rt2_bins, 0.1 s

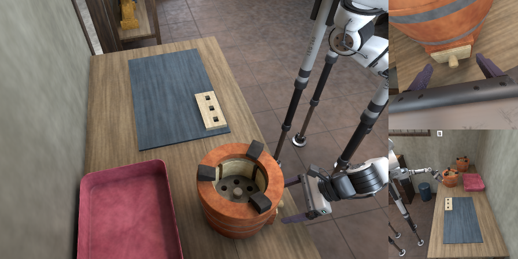R 736 140 52, 52 -57 -64, -73 -68 0, 98. Base. Camera 1158 250 834, -43 -49 -76, -71 70 -5

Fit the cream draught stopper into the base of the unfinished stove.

0 123 133 141 128 128 128 27 128 128 128
